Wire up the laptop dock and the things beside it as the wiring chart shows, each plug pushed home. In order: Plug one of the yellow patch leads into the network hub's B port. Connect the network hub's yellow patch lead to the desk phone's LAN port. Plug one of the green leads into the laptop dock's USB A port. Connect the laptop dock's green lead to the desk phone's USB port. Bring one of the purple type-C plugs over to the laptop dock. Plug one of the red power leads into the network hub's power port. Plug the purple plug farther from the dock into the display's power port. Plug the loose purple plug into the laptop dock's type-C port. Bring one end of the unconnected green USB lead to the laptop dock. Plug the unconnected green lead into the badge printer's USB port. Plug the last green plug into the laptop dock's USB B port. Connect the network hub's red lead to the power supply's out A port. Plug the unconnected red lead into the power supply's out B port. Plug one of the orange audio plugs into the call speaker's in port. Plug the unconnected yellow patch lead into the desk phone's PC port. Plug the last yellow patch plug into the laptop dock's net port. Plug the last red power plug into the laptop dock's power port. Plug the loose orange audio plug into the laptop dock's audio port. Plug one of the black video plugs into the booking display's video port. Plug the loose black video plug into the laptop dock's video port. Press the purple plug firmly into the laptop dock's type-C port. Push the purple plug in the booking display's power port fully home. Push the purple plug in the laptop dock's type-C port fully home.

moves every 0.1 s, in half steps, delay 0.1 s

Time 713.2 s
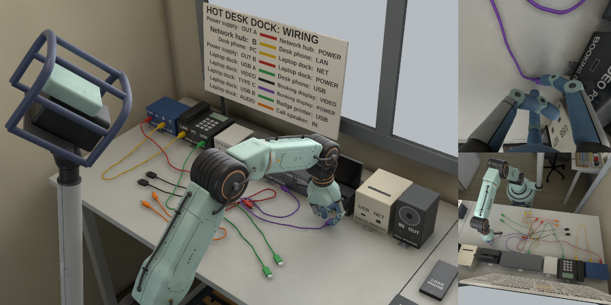C535 R550786564507600504586492550028t500528602i517510647m483509647e481698508

hold
hold
R501500502500498500500
R502502503498492501500
R504504502498488504500
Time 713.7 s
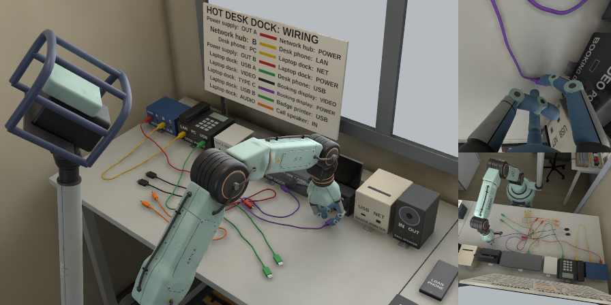C535 R550786564507600504585492551028t500528602i517510647m483509647e481698508

R504506502496486505500
R504504502496486505500
R504504502496486505500
R504504502498488504500
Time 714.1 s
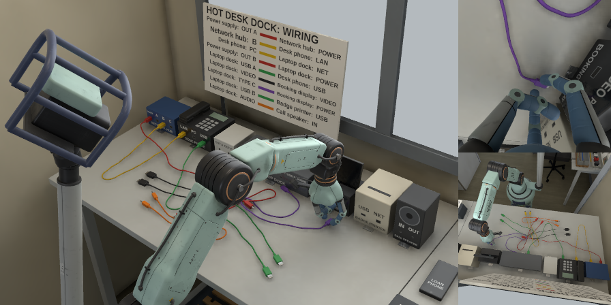C535 R551787565503600502580496561028t500529602i517510647m483509647e484701510

R504506502498488504500
R502506503497490502500
R501504502
R500504500
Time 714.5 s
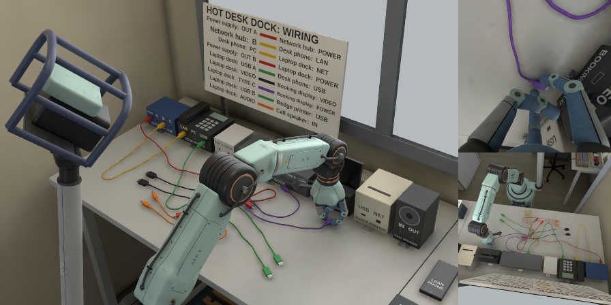C535 R551788565501600500575499567028t500528602i517510647m483509647e486703511

hold
R500504500
R500504500
R500504500
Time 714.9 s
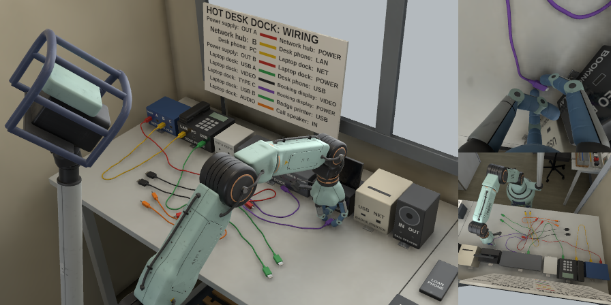C535 R551789565501600500575499567028t500529602i517510647m483509647e486703512

hold
R500500500
hold
hold
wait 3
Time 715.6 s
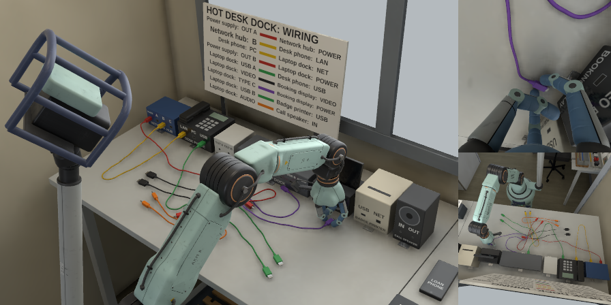C535 R551789565501600500575499567028t500529602i517509647m483509647e486704512

hold
R500498500
hold
hold
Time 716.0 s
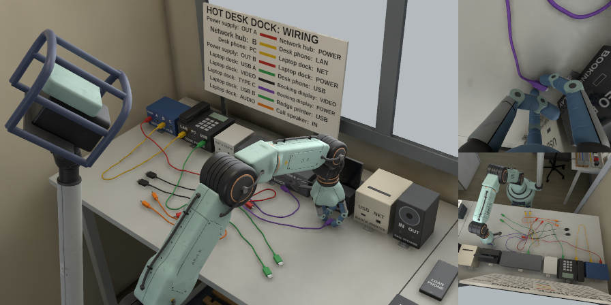C535 R551789565501600500575499567028t500528602i517509647m483509647e486704512

hold
Ri494496500m505497500
hold
hold
Ri496498499
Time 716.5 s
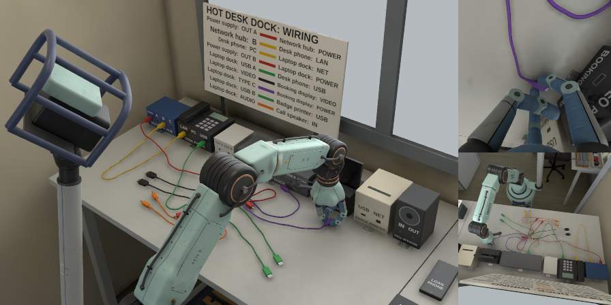C535 R551789565501600500575499567023t500528602i513507647m486507647e486703512

Ri493498499m505499499
Ri491498498m506499498
Ri490498497m508498497
Ri489499495m509498496
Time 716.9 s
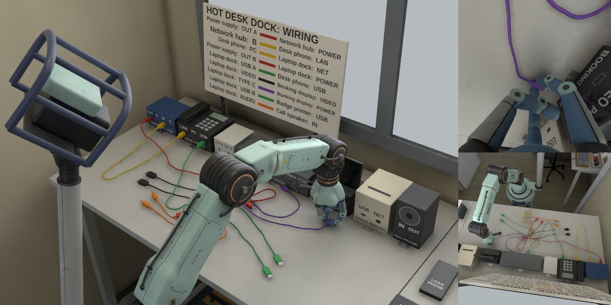C535 R551788565501600500575499567021t500529602i511505648m486507647e486703512

Ri489500494m511499496
hold
hold
hold
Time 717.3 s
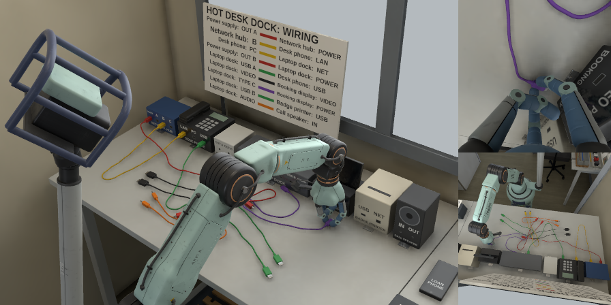C535 R551788565501600500575499567021t500528602i510506647m486507647e486703512

R495498496
R489498490
R483496482
R479494475
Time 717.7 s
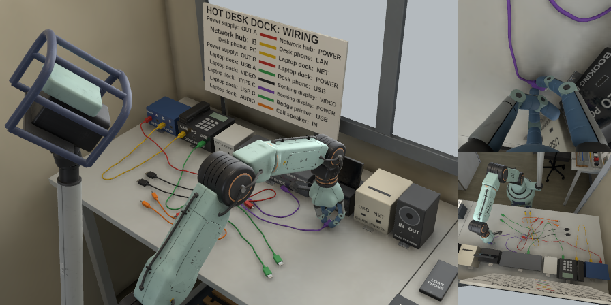C535 R550788563501600500575499567021t500528602i510506646m486507648e485702511

R476494470500506500500
R473496469500512500500
R473498469501516502500
R475498473501520502500
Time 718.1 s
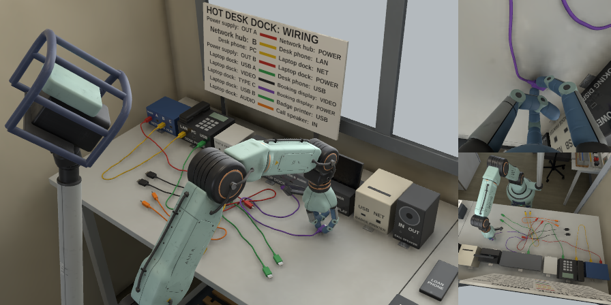C535 R544787557501600501579499562021t500529602i510506646m486507648e480696506

R475496473498522501500
R477496472498524501500
R477498472500526500500
R477498472500526500500
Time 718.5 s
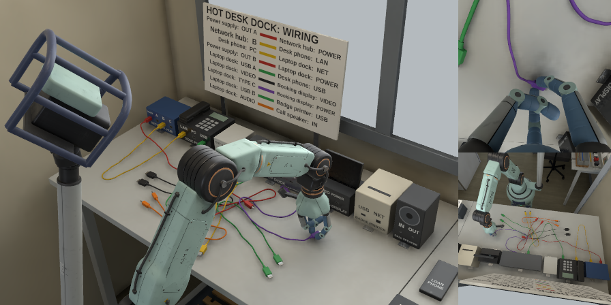C535 R538787551501600500588499547021t500529602i510506646m486507648e475691502

R475498473500524500500
R474498471498522501500
R478498474498516501500
R481500479500512500500
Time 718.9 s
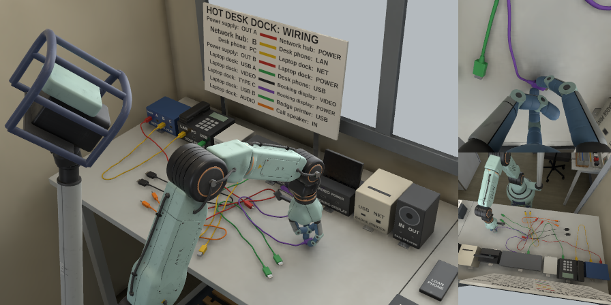C535 R533786545501600500595499531021t500528602i510506646m486507648e470687498

R486500485500508500500
R491500489
R495498496498502501500
hold
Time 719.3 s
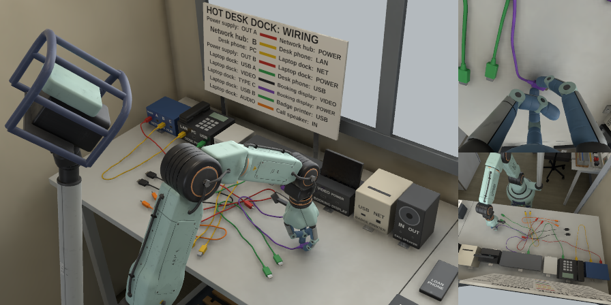C535 R530786542501600500597499526021t500529602i510506646m486507648e468685496

hold
hold
hold
hold
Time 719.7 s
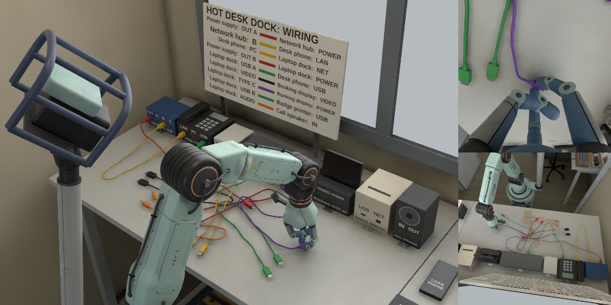C535 R530786542501600499597499526021t500528602i510506646m486507648e468685496

R499496498
R498492497
R493488495502502499500
R488484491
R480482486500504500500
